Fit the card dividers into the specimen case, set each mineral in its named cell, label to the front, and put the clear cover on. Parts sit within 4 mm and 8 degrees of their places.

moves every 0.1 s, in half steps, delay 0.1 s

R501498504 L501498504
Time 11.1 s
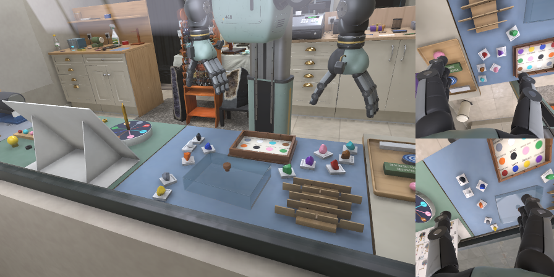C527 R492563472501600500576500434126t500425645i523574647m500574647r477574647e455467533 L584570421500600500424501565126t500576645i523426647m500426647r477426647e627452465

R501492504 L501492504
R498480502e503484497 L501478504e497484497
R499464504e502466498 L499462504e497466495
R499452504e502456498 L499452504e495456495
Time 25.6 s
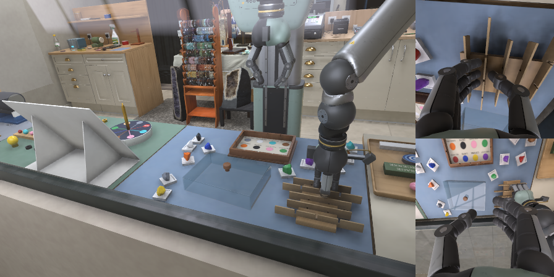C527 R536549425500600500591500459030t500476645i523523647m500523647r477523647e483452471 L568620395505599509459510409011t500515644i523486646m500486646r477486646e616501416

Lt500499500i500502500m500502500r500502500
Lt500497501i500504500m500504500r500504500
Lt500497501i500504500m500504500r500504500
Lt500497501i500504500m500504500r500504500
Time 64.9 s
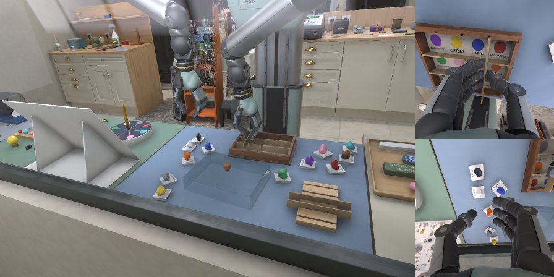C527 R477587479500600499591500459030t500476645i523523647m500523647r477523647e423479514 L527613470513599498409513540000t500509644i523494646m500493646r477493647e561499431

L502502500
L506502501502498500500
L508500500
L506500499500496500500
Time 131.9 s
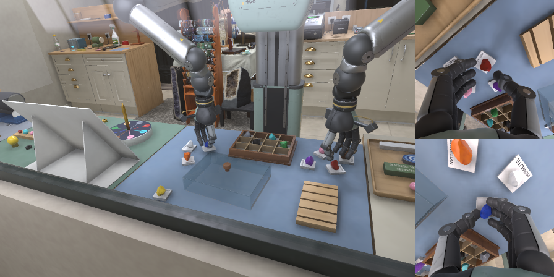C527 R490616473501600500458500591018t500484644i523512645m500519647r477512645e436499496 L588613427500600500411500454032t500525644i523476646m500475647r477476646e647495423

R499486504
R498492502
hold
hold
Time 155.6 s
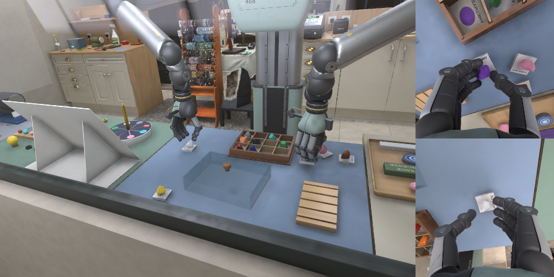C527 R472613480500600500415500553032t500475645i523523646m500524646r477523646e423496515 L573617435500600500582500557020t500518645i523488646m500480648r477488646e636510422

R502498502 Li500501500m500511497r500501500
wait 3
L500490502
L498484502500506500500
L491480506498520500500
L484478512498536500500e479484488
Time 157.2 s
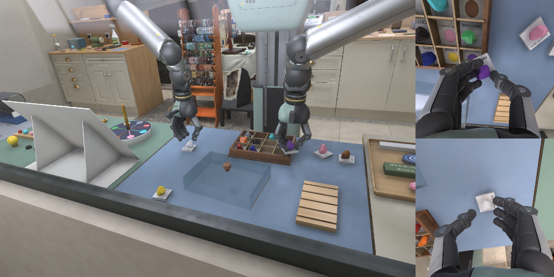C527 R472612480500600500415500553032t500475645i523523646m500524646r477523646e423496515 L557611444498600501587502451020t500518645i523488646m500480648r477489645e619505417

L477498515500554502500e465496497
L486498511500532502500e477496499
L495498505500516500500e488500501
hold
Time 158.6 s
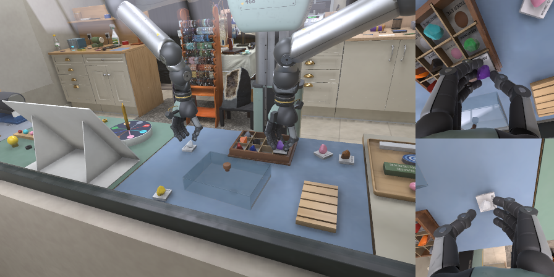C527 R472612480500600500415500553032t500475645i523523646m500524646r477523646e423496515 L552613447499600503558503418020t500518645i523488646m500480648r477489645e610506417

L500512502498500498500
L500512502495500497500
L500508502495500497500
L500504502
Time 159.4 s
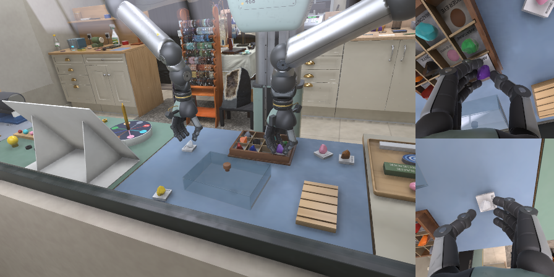C527 R472612480500600500415500553032t500475645i523523646m500524646r477523646e423496515 L551617448501600500558499418020t500518645i523488646m500480647r477489645e607508418

R500500502500484500500t500496500i500504500m500503500r500504500 Lt500498499m500503499
R500502502500472502500 Lt500501500m500499500
R500504502500464502500t500498500 Li500499500r500499500
R498508502500464500500e500508502 Lt500501500i500498500r500498500
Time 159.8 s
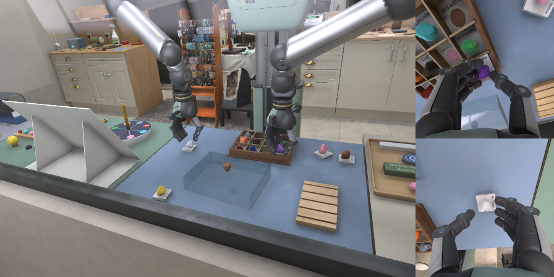C527 R472613480500600500408500539037t500472645i523527646m500527646r477527646e424496514 L551617448501600499558499418022t500519645i523488646m500479648r477489645e607508418

R500514502500470500500e498522511 Lt500502500i500498500m500499500
R501520504500484500500 L502492502t500505500i500496500m500497500r500496500
R501524504500494500500 L506484501500504500500t500503500i500499500m500499499r500498500
R502518502500498500500 L520474498500514500500t500505500i500495500m500497499r500494500
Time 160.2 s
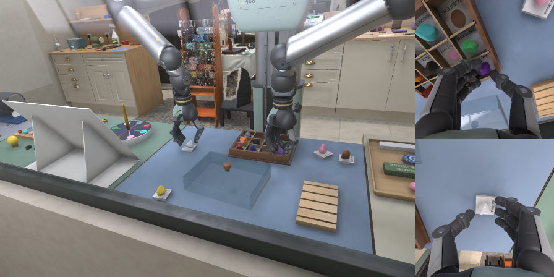C527 R471617480500600500402500522038t500471645i523527646m500527646r477527646e424500516 L552616448501600500557499418026t500521645i523485646m500477648r477486645e607508418

R502510502t500501500i500499500m500499500r500499500 L540472494500528500500t500504500i500492500r500492500
R502504502t500505500i500495500m500495500r500495500 L565476490500548502500i500492501m500499500r500492501e562466495
Rt500508500i500492500m500492500r500492500 L591484487500566502500e588462500
Rt500511500i500489500m500489500r500489500 L609490485500580502500m500501500e610464509
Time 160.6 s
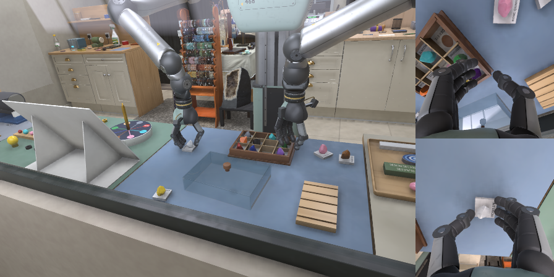C527 R471620480500600500402500522033t500473645i523525646m500525646r477525646e424501515 L562610446501600500532499405032t500525645i523478646m500475647r477478646e616502416

Rt500501500i500499500m500499500r500499500 L617496483500586502500
Rt500505498i500498499m500498499r500498499 L617500481498584502500e638486542
Rt500508498i500497499m500496499r500497499 L611504483498580500500e632492552
Rt500509497i500495499r500495499 L595508486500564500500e608498555
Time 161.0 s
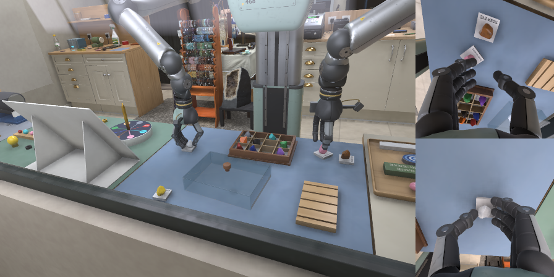C527 R471619480500600500402500522022t500480644i523519646m500519646r477519646e424501515 L588610442500600500471500404032t500525645i523477647m500476647r477477646e643496422

Rt500507498m500495499 L573510488500546500500e578506551
Rm500494499 L545510492500526500500e546506533
Ri500498500m500493498r500498500 L524508497e522506518
R498496500t500505499 L510504500500504498500
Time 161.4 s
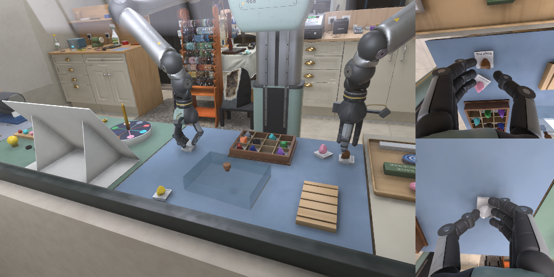C527 R472619480500600500402500522019t500483644i523515645m500519647r477515645e424501515 L602612440500600501445501417032t500525645i523477647m500476647r477477646e662496432

R500490502
R500482502m500493498 L498498500498500500500
R500478502t500505499i500499500m500492498r500499500 L500498502
R500480502
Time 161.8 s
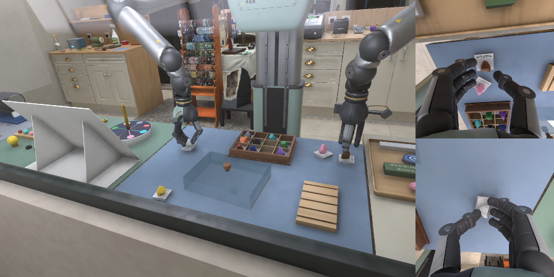C527 R472617480500600500402500522014t500485643i523514645m500517646r477514645e424500515 L602613439500600500444500417032t500525645i523477647m500476647r477477646e663497433

R500486502t500504499i500498500r500498500
Rt500504499
Rm500499500
Rt500503499i500498499m500499500r500498499
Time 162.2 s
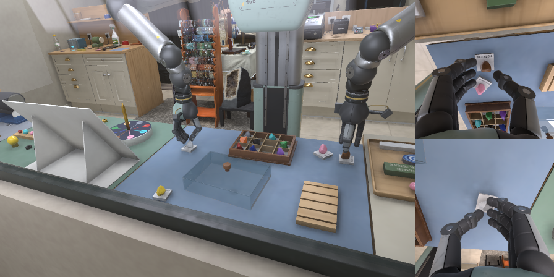C527 R472614480500600500402500522004t500489643i523512645m500511645r477512645e423499516 L603613440500600500444500417032t500525645i523477647m500476647r477477646e663497434

R501498504t500495502i500502501m500503502r500502501
Rt500492503i500504501m500505502r500504501
Rt500489502i500508501m500508501r500508501
Rt500488502i500510501m500510501r500510501
Rt500488500i500511500m500511500r500511500
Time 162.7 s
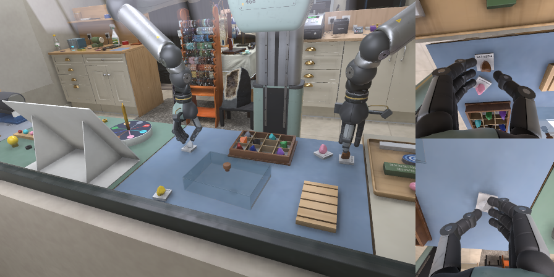C527 R472614480500600500402500522014t500484644i523515646m500515646r477515646e423499516 L602613440500600500444500417032t500525645i523477647m500476647r477477646e663497434

Rt500490500i500509500m500509500r500509500
hold
hold
hold
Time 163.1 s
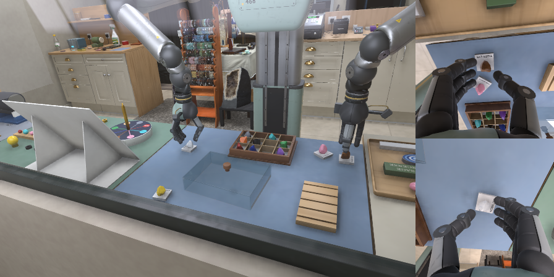C527 R472614480500600500402500522036t500473645i523526646m500526647r477526646e423499516 L602613440500600500444500417032t500525645i523477647m500476647r477477646e663497434

hold
R500496502
R500494502
R500492502
R500490500
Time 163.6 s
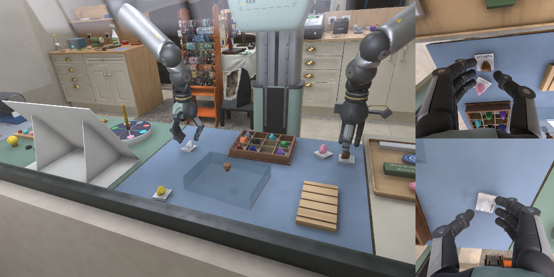C527 R472614480500600500402500522038t500471645i523527646m500527647r477527646e423498516 L602613440500600500444500417032t500525645i523477647m500476647r477477646e663497434

R500490500
hold
R500496502
hold
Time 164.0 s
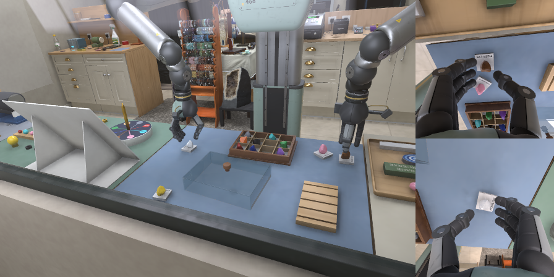C527 R472612480500600500402500522038t500471645i523527646m500527647r477527646e423498516 L602613440500600500444500417032t500525645i523477647m500476647r477477646e663497434

hold
hold
R500500502500510500500t500501500m500499500
R500500502500522500500t500504499i500498500m500498500r500498500
R500498502498542500500t500501500i500499500m500499500r500499500
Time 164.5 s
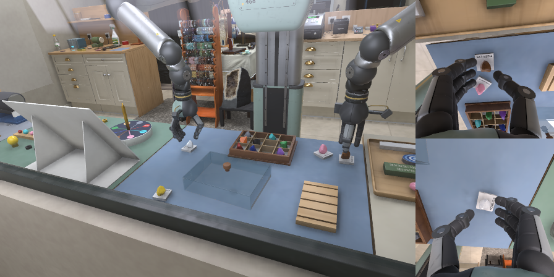C527 R472612480500600500403500525038t500471645i523527646m500527647r477527646e423498516 L602613440500600500444500417032t500525645i523477647m500476647r477477646e663497434

R500498500498560500500t500504500i500498500m500498500r500498500
R500500502500574500500t500500501i500499500m500499500r500499500
R500500502500584500500m500499500e500508502
R500500500498588500500t500499500m500501500
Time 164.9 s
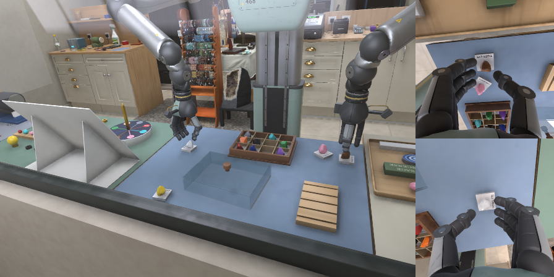C527 R472612480500600500422500562034t500474645i523526646m500525646r477526646e423500518 L602613440500600500444500417032t500525645i523477647m500476647r477477646e663497434

R500498500498592500500
R500500502500592500500
R500500500500588500500
R500500502500580500500e502506500
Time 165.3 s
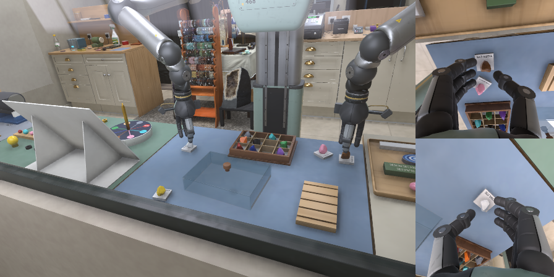C527 R472612480500600500478500598035t500473645i523525646m500526647r477526646e422502520 L602613440500600500444500417032t500525645i523477647m500476647r477477646e663497434

R500498500498568500500
R502498500498550500500
R500500502500532500500
hold
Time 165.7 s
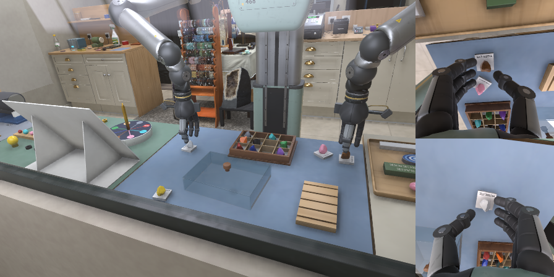C527 R472612479500600500529500596035t500473645i523525646m500526647r477525646e422504521 L602613440500600500444500417032t500525645i523477647m500476647r477477646e663497434

R500498502500504500500
hold
hold
R498504502500492500500t500501500i500499500m500498500r500499500
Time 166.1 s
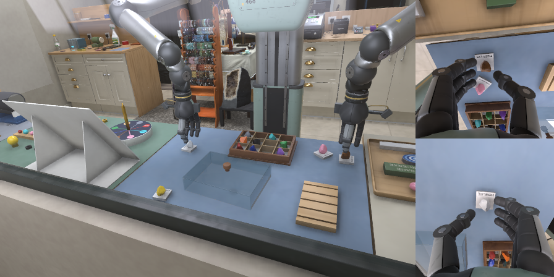C527 R472612479500600500535500594035t500473645i523525646m500526647r477525646e422504521 L602613440500600500444500417032t500525645i523477647m500476647r477477646e663497434

R498510502500486500500t500502500m500499500
R499518504500482500500t500506499i500497500m500497500r500497500
R500524502500478500500t500501500i500500501m500499500r500500501
R500526502500482500500i500500501r500500501
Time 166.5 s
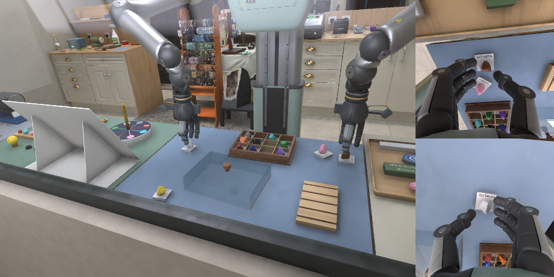C527 R471615480500600500527500596032t500475645i523524646m500525646r477524646e423505520 L602613440500600500444500417032t500525645i523477647m500476647r477477646e663497434

R500524502
R498516502500498500500i500500499r500500499
R500508502
R501504504
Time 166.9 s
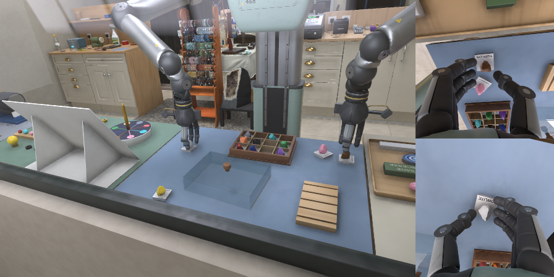C527 R471620479500600500519500598031t500475645i523524647m500524646r477524647e424507520 L602613440500600500444500417032t500525645i523477647m500476647r477477646e663497434

hold
hold
Rt500501500i500499500m500499500r500499500
Rt500505500i500496500m500495500r500496500
Rt500508500i500492500m500492500r500492500
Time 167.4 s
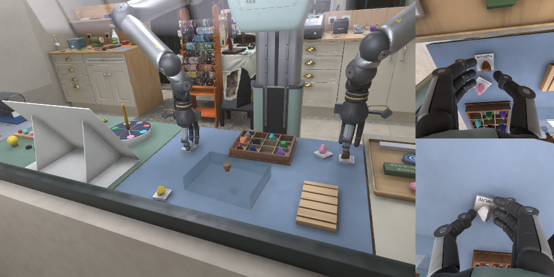C527 R471620480500600500519500598031t500475645i523524646m500524646r477524646e424508520 L602613440500600500444500417032t500525645i523477647m500476647r477477646e663497434

Rt500509500i500490500m500490500r500490500
Rt500502499i500499500m500499499r500499500
Rt500505498i500499499m500498499r500499499
R500498502t500507497i500499499m500496498r500499499
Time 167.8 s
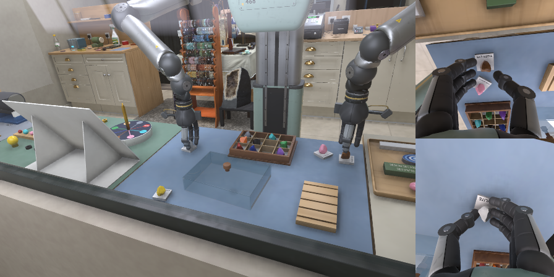C527 R471620480500600500519500598019t500481645i523517646m500518646r477517646e424508520 L602613440500600500444500417032t500525645i523477647m500476647r477477646e663497434

R500494502m500496499
R500488500m500495499
R500482500i500498500r500498500
R500478502t500504499m500494498
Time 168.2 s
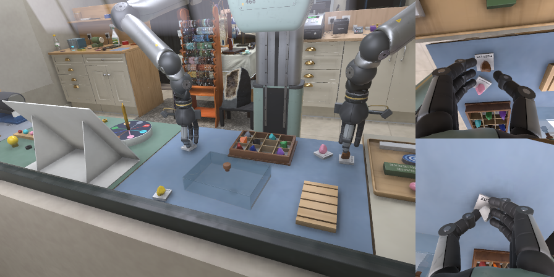C527 R471619479500600500519500598016t500485643i523516645m500518647r477516645e424507520 L602613440500600500444500417032t500525645i523477647m500476647r477477646e663497434

R500480502m500493498
R500486502
R502492502t500505499i500499500r500499500
hold
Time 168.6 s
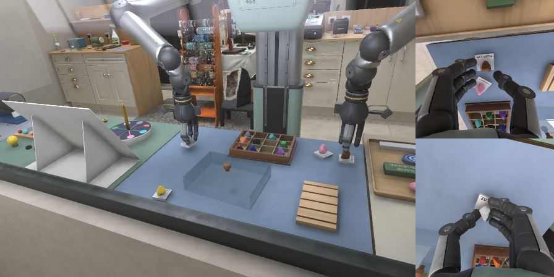C527 R471615480500600500519500598016t500484644i523514645m500518646r477514645e423505520 L602613440500600500444500417032t500525645i523477647m500476647r477477646e663497434

Rm500493498
Ri500499500m500492498r500499500
R500498502
R505492503
R509484502i500499500r500499500
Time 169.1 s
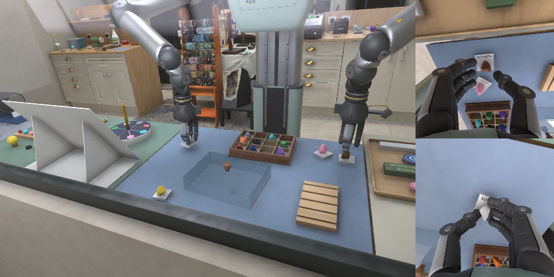C527 R471615480500600500519500598015t500485644i523513645m500518647r477513645e423505520 L602613440500600500444500417032t500525645i523477647m500476647r477477646e663497434

R519474502498502502500t500506498
R533464503498508500500
R556464502500522500500e516494460
R574472503502538502500e528504439
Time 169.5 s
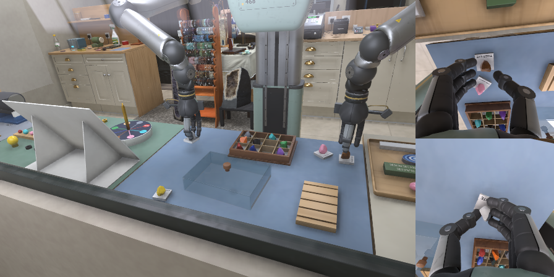C527 R476610480500600500521500598015t500485644i523513645m500518647r477513645e423504518 L602613440500600500444500417032t500525645i523477647m500476647r477477646e663497434

R593482503502556502500m500491497e545518423
R607492504502570500500e560512407
R616496506502576500500e575498392
R616498506502578500500e587500398
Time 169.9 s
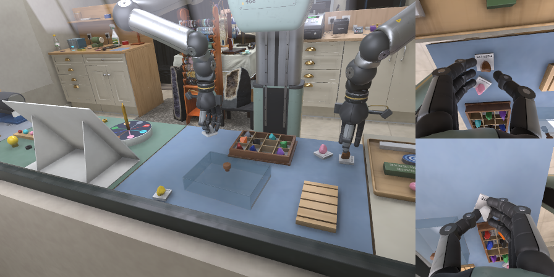C527 R495606480500600502557499582015t500485644i523513645m500518647r477513645e433506502 L602613440500600500444500417032t500525645i523477647m500476647r477477646e663497433

R616498506502580500500e595500406
R614500506502578500500e599502418
R604504507500568500500e594506433
R591510505500556498500e581518456
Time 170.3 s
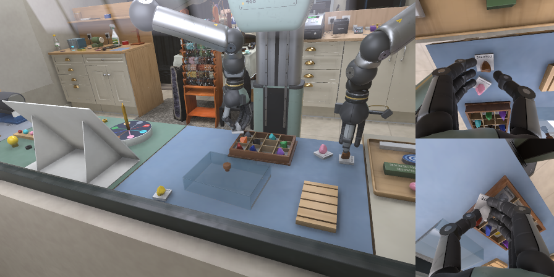C527 R521606482501600504593498537015t500485644i523513645m500518647r477513645e453506481 L603613440500600500444500417032t500525645i523477647m500476647r477477646e663497433

R573514505500538498500
R552516505500522498500
R529514504500510498500
R515510503
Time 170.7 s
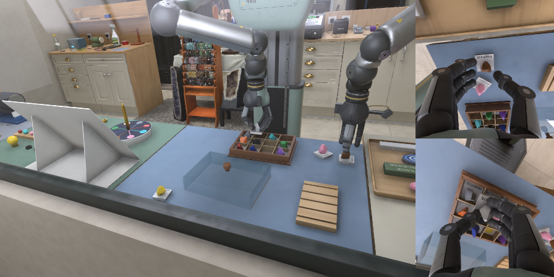C527 R537609482502600503600497507015t500485644i523513645m500518647r477513645e468511474 L603613440500600500444500417032t500525645i523477647m500476647r477477646e663497433

hold
R501500504500500500500 L498498502
hold
hold
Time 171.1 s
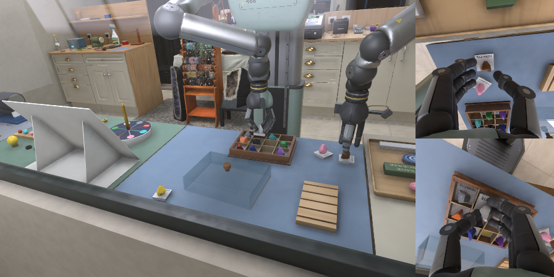C527 R539611482503600504600497505015t500485644i523513645m500518647r477513645e470512474 L603613440500600500444500417032t500525645i523477647m500476647r477477646e663497433

hold
hold
R497500503
hold
Rt500505499m500490497
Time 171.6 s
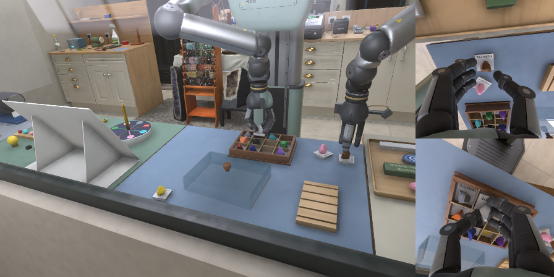C527 R539611482503600504600497505015t500485644i523513645m500518647r477513645e470512474 L603613440500600500444500417032t500525645i523477647m500476647r477477646e663497433

R498498502
hold
hold
R498500502
